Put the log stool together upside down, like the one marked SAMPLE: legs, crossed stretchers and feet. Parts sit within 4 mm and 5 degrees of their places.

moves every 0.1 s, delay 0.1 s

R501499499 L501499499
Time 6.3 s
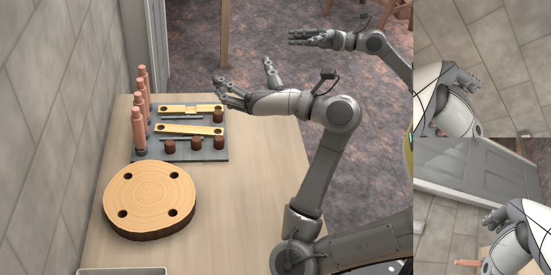C543 R577683564405489471469539587104t509490633i525612635m507613635r489613631e697725521 L519634444455489589588476541104t509510633i525388635m506387635r489387631e550710372

hold
Rr500489501
Rr499455493
Ri501500500r499437468
Rr500446443
Rr501475449
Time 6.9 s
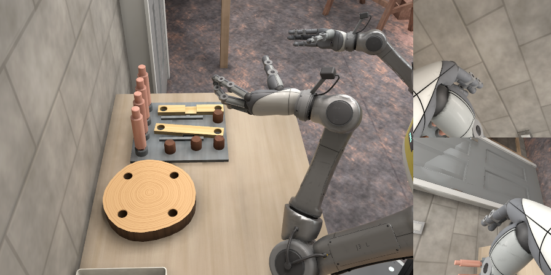C543 R577683564405489471469539587104t509490633i525612635m507613635r488568623e697725521 L519634444455489589588476541104t509510633i525388635m506387635r489387631e550710372

Rr501495472
hold
hold
R500498498500500501500
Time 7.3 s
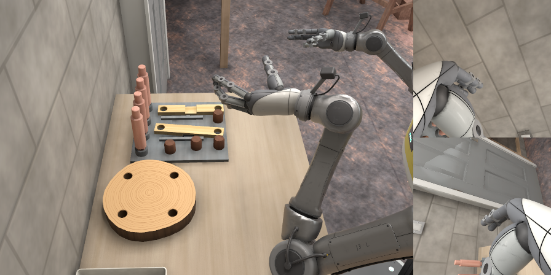C543 R577683564405489471469539587104t509490633i526612635m507613635r489543572e697725521 L519634444455489589588476541104t509510633i525388635m506387635r489387631e550710372

R498494497497499503500
R494489495493497506500e494501506
R489483493488496511500e491500510
R485476491482494515500e486502512
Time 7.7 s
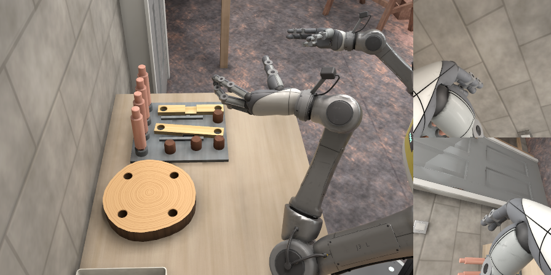C543 R575680563406483470466542584104t509490633i526612635m507613635r489543572e696726522 L519634444455489589588476541104t509510633i525388635m506387635r489387631e550710372

R483470490476492518500e481503514
R482465491471490520500e477502517
R481461493465487522500e473502519
R480459496459484522500e470501521
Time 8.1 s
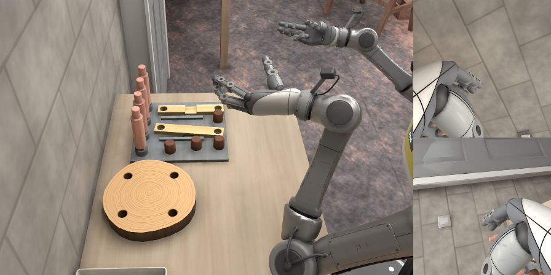C543 R568667559418449472444556561104t509490633i526612635m507613635r489543572e688727528 L519634444455489589588476541104t509510633i525388635m506387635r489387631e550710372

R479460500454482522500e466500523
R476462504449480521500e463498524
R473466508445477519500e460496524 L501499498
R469472512441474517500e459493524
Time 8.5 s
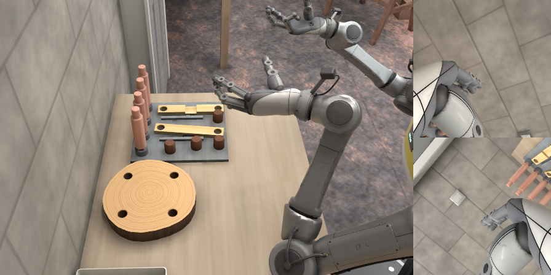C543 R559648561445416502416555499104t509490633i526612635m507613635r489543572e674726538 L519634444455489589588476541104t509510633i525388635m506387635r489387631e550710372

R463479514439472514500e458490525
R456487515437470511500
R450494513435470508500
R445501508434471504500
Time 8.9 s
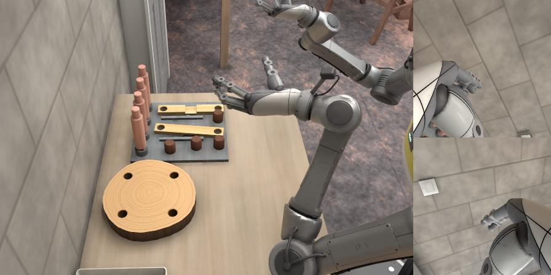C543 R543640570449434555425502434104t509490633i526612635m507613635r489543572e655722549 L519634444455489589588476541104t509510633i525388635m506387635r489387631e550710372

R443508503434473501500e461474523
R443514499434476499500e462472521
R445518495436480496500e463470520
R448521492438485494500e466468519
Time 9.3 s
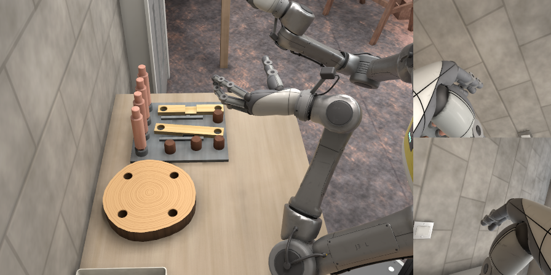C543 R516646573424498565454431444104t509490633i526612635m507613635r489543572e637712558 L519634444455489589588476541104t509510633i525388635m506387635r489387631e550710372

R454523491440490492500e469466517
R461523492443495491500e472465515
R469524493447500490500e476466513
R476523495452504489500e479467511
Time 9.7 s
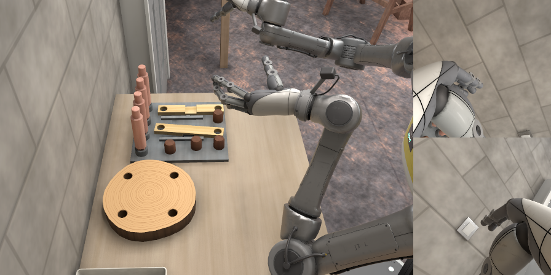C543 R494659568419552526450415513104t509490633i526612635m507613635r489543572e623698565 L519634444455489589588476541104t509510633i525388635m506387635r489387631e550710372

R482522498457508489500e481468509
R488521500461511489500e484470508
R493519502466513490500e487473506
R498516504472514491500e489475505
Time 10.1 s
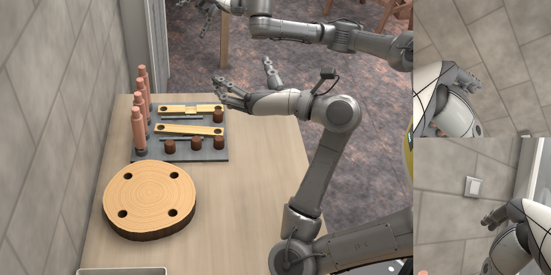C543 R485672566431571488444457571104t509490633i526612635m507613635r489543572e614682570 L519634444455489589588476541104t509510633i525388635m506387635r489387631e550710372

R501512505477514492500e491478504
R503510505481513493500e491481503
R503508504486511494500e494485502
R503505503490509495500e494491500
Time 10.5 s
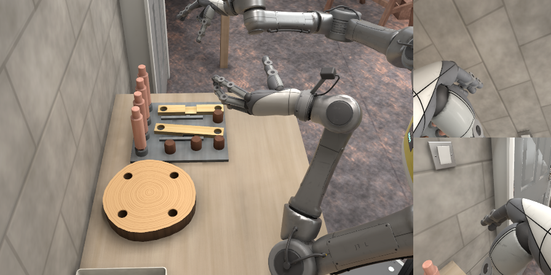C543 R485677568435572478456488589104t509490633i526612635m507613635r489543572e612675571 L519634444455489589588476541104t509510633i525388635m506387635r489387631e550710372

R503503502493506497500e495494500
hold
hold
hold
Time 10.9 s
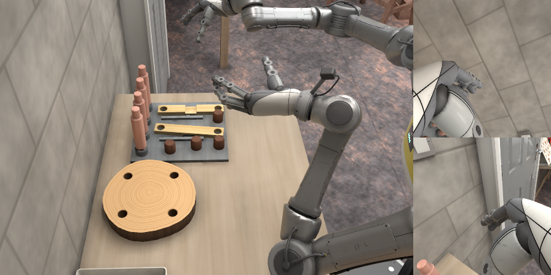C543 R486680570436573475464500593104t509490633i526612635m507613635r489543572e611672572 L519634444455489589588476541104t509510633i525388635m506387635r489387631e550710372

hold
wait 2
R502497498
hold
hold
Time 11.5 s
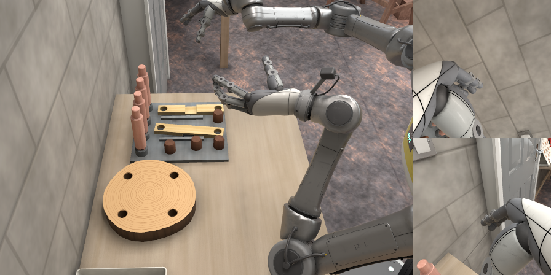C543 R486679569436573476464500593104t509490633i526612635m507613635r489543572e612671572 L519634444455489589588476541104t509510633i525388635m506387635r489387631e550710372

hold
R494507495t501505501i500497501m500497500 L500488493
R487515493t501508501i500493501m500494500 L500476487
R483518492t502510500i500490500m500491500 L498465482e481472501
R483518491t502510500i500490499m500490500 L497458478e477463500
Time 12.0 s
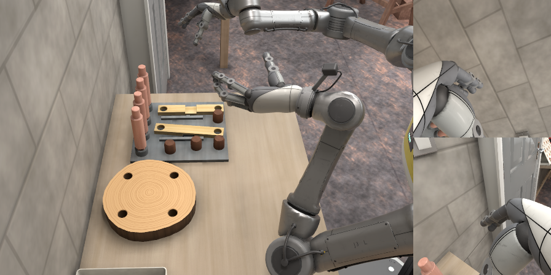C543 R483683568436573475464500593098t509495634i526609636m506610635r489543572e609674570 L519629442455489589588476541104t509510633i525388635m506387635r489387631e547706373

R483519491t502510500i500491499m500489500 L499454476e477460501
R483519491t502510500i500491500m500489500 L499456477e480462501
R483519492t502510500i500490500m500489500 L499464482e485469499
R483519492t501509500i500494500m500489500 L500475487
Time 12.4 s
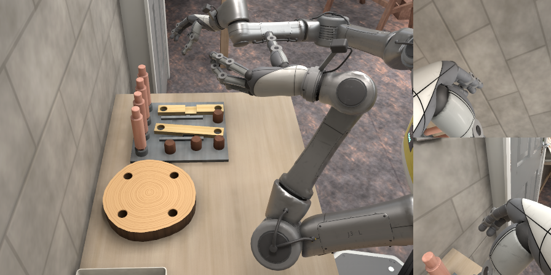C543 R475692565436573475464500593073t511507634i526596635m506596635r489543572e602679566 L517611433456489589588475541104t509510633i525388635m506387635r489387631e537689374

R483520492t501504500i500495500m500495500 L500487492
R483520492t500499500i500499500m501500500 L501495497
R483519492t500509499i499493500m500496499r500500498
R483519492t500501500i500499500m500498500r500500499
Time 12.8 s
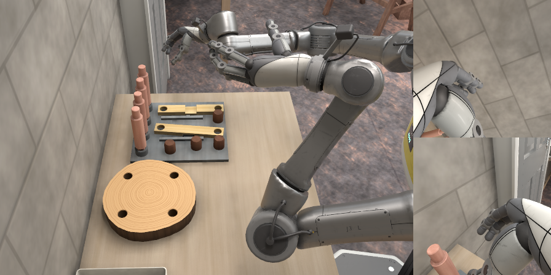C543 R467701562436573475464500593058t513514634i526588635m507588635r489543572e595685560 L516604429455489589588475541104t509510633i525388635m506387635r489387631e535682374

R484520492t500505500i500497500m500497500
R484520492t500497500i500501500m500500501e483507484
R485517493t500498500
R487513494
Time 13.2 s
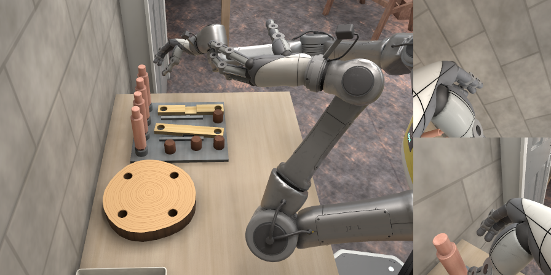C543 R458711558436573475464500593052t513517634i525586635m507585636r489543571e587689552 L517604429455489589588475541104t509510633i525388635m506387635r489387631e535682374

R494508496
R499501498
hold
hold
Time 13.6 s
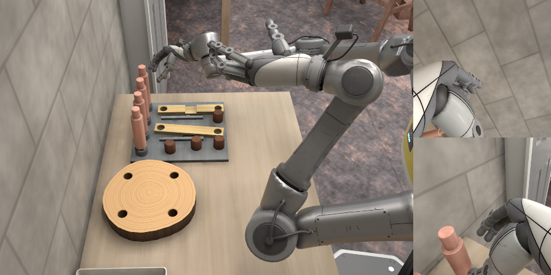C543 R455715557436573475464500593053t513516634i525586635m507585636r489543571e585690550 L517604429455489589588475541104t509510633i525388635m506387635r489387631e535682374

hold
hold
L501499497
hold
L502499497
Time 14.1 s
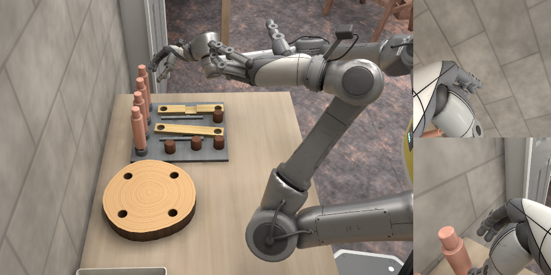C543 R455715557436573475464500593053t513516634i525586635m507585636r489543571e585690550 L516604429455489589588475541104t509510633i525388635m506387635r489387631e535682374

hold
hold
hold
R494505496
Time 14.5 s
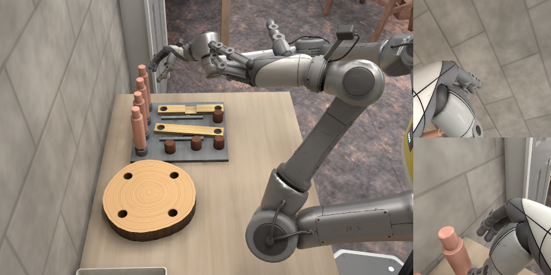C543 R455715557436573475464500593053t513516634i525586635m507585636r489543571e585690550 L517604429455489589588475541104t509510633i525388635m506387635r489387631e535682373

R487511492t500502500i500499500m500497499
R484515489t501505500i500495500m500494499
R484517490
R485515492t501504500i500495500m500495500
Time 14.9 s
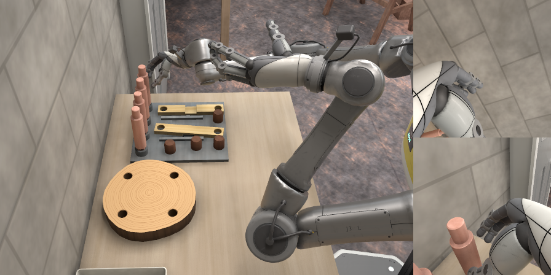C543 R449720554436573475464500593047t513519634i525583635m507581635r489543571e581692545 L517604429455489589588475541104t509510633i525388635m506387635r489387631e535682373

R489512494t501503500i500495500m500496500
R495506496t500503500i500495500m500496500
Rt500503500i500495500m500496500
R501498500t501503500i500495500m500496500
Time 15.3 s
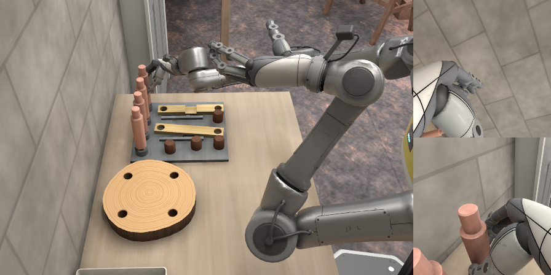C543 R445725552436573475464500593037t514523634i525576635m507576635r489543571e576693538 L517604429455489589588475541104t509510633i525388635m506387635r489387631e535682374

Rt501503500i500495500m500496500
Rt500499500i500495500m500499500
Ri500498500m500501500
Rt501512498i500495499m500495499r500500499
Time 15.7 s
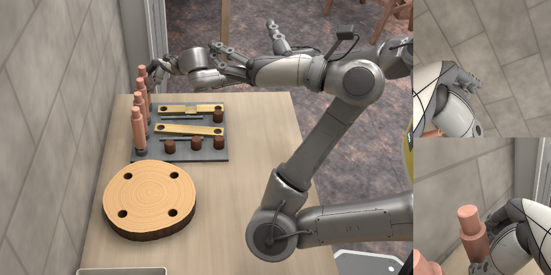C543 R445725553436573475464500593034t514522634i525572636m507574635r489543571e576693538 L517604429455489589588475541104t509510633i525388635m506387635r489387631e535682374

Rt503527493i499490497m500489496r500500497
Rt504535489i498485495m499484494
Rt503533489i498484495r501500497
R502497498t503533489i498483494m499483493r501500497
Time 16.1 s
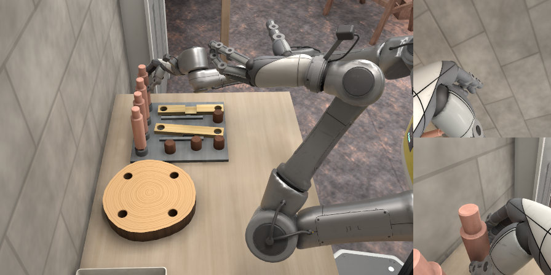C543 R445725553436573475464500593029t515526634i526572635m506573635r489543568e576693538 L517604429455489589588475541104t509510633i525388635m506387635r489387631e535682373

R501489499t503533489r500500497
R501478499t503533489r500500497e494488504
R499467499500499500500t503533489m500484494r500501497
R496460497500498500500t503534488r500501497
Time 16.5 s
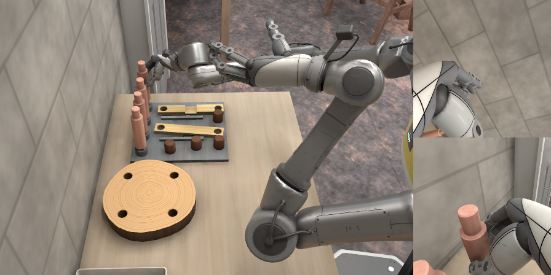C543 R444719553436573476464500593029t515526634i526571635m506572635r489543564e576691540 L517604429455489589588475541104t509510633i525388635m506387635r489387631e535682373

R487456494500497500500t503534488i497484495
R478456488500496500500t503534488r500501498
R473462477500495500500t503533489
R473470467501495500500t503533489r500501499
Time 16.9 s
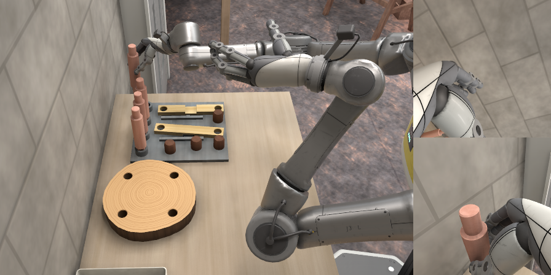C543 R437702549438573472459500591029t515526634i525571635m507572635r489545561e569681538 L517604429455489589588475541104t509510633i525388635m506387635r489387631e535682373

R478478457501495500500t503533488r500502499e475481471
R486484451500495500500t503533488e482489476
R494488448500495500500t503533488e488496481
R499491447500495501500t503533489
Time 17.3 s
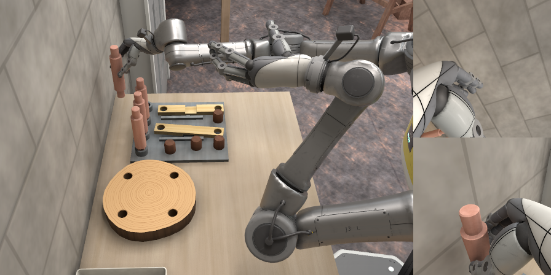C543 R428694530440573467452500588029t515526634i525571635m507572635r489547560e560673528 L517604429455489589588475541104t509510633i525388635m506387635r489387631e535682374

R502492446500494501500t503533488
R505495446500494500500t503533488
R507496446500494500500t503533488
R508498446500494500500t503533488e495505486
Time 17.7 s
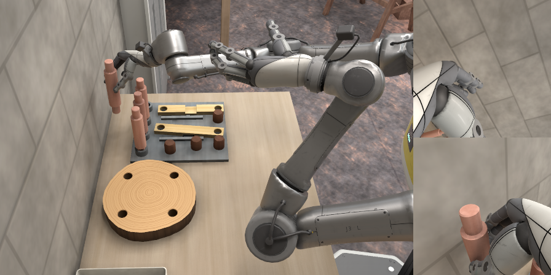C543 R429691506443573463445499583029t515526634i525571635m507573635r489547560e558675523 L517604429455489589588475541104t509510633i525388635m506387635r489387631e535682374

R508500446500493500500t503533488e495504485
R509501447500493500500t503533488m499483493e495506483
R510502447500494500500t503533488e494506481
R510503447500494500500t503533488e494505480
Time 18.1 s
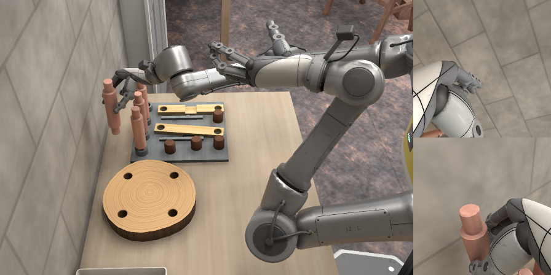C543 R433692483446573458437499578029t515526634i525571635m507573635r489547560e557679517 L517604429455489589588475541104t509510633i525388635m506387635r489387631e535682374

R509505446499494500500t503533488e494505478
R509507448500494500500t503533488
R509509448500494500500t503533488
R509512448500494500500t503533488
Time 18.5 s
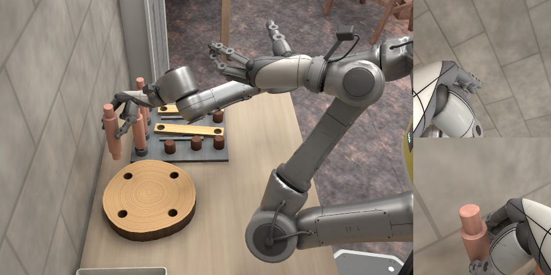C543 R436695459450573453431499572029t515526634i525571635m507573635r489547560e555682509 L517604429455489589588475541104t509510633i525388635m506387635r489387631e535682374

R508516450500495500500t503533488e496506472
R507519452499495500500t503533488e497506472
R506524457499496500500t503533488e499509471
R505529464500496500500t503533488e501511473
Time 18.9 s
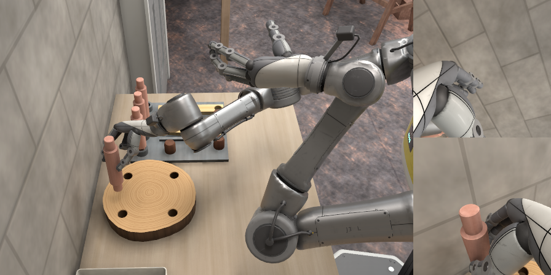C543 R439703437454573449425500567029t515526634i525571635m507573635r489547560e554685497 L517604428455489589588475541104t509510633i525388635m506387635r489387631e535682373

R503528479500497500500t503533488e502511481
R502523492t503533488e503509490
R502512499t503533488
R502502501t503533488
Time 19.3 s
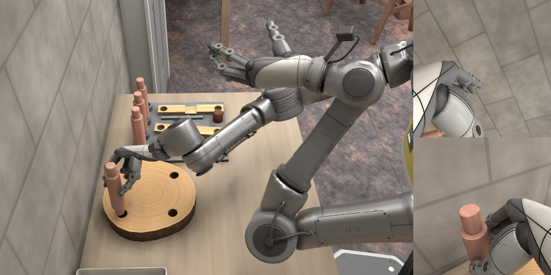C543 R440715429456573448423500564029t515526634i525571635m507573635r489547560e555690490 L516604428455489589588475541104t509510633i525388635m506387635r489387631e535682374

Rt503533489
Rt503533489
Rt503533489
Rt503533488
Rt503533488
R502498502t503533488
Rt503533489
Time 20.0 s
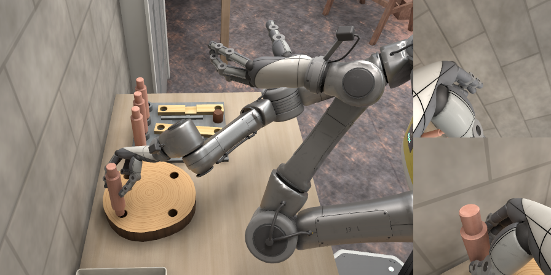C543 R440715429456573448423500564029t515526634i525571635m507572635r489547560e555690490 L517604428455489589588475541104t509510633i525388635m506387635r489387631e535682374

Rt503533489
Rt503533489
R501499500t503533489
Rt503533489
R503499501501500499500t503533488
R504500501502500498500t503533488
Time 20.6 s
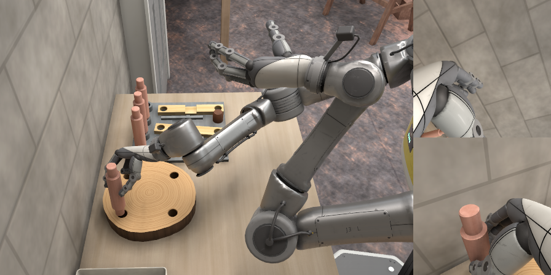C543 R440715429456573448423500564029t515526634i525571635m507572635r489547560e555690490 L517604428455489589588475541104t509510633i525388635m506387635r489387631e535682374

R503501500t503533489
R502504500t503533489
R502507500t503533489
R502509501t503533489
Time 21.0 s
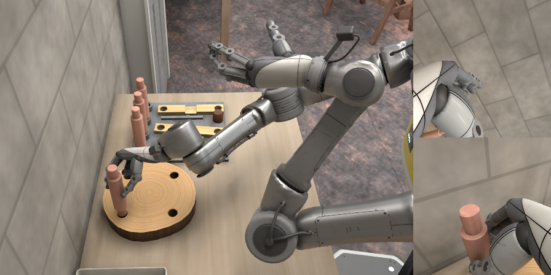C543 R441717429457575449423500564029t515526634i525571635m507572635r489547560e555691490 L517604428455489589588475541104t509510633i525388635m506387635r489387631e535682374

R501510501t503533489
R501512501t503533488
R501510501t503533489
Rt503533489
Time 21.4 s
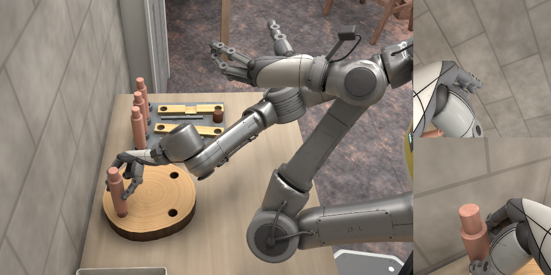C543 R441719429457574449423499564029t515526634i525571635m507572635r489547560e556692489 L517604428455489589588476541104t509510633i525388635m506387635r489387631e535682373

Rt503533489
Rt503533489
R501509501t504540484i497479493m498479491
R501511501t504542482
R500514501t504542482i497478492m499478490
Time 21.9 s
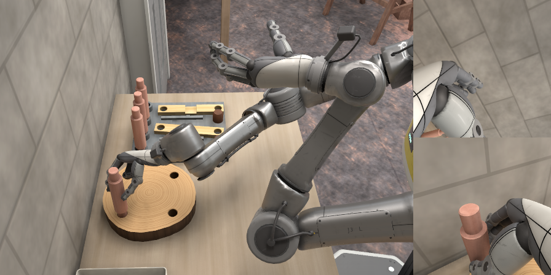C543 R441719429457574449423500564029t515527634i525571635m507572635r489547560e556692489 L517604428455489589588475541104t509510633i525388635m506387635r489387631e535683373

R500514501t504542482
R501512500t504542482
Rt504542482
Rt504542482
